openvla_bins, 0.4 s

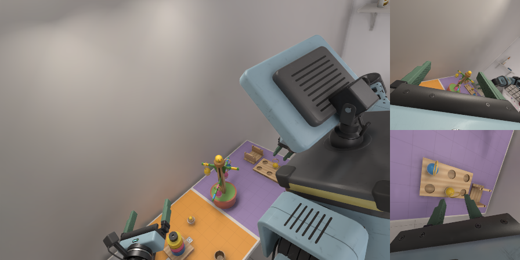R 430 131 1163, -28 67 69, -91 -42 4, 44. L -130 232 668, 4 -54 84, 88 -38 -29, 110. Base. Camera 951, -16 -80 -58

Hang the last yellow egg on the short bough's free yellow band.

128 129 130 128 128 128 103 128 128 128 128 128 128 255 128 128 128
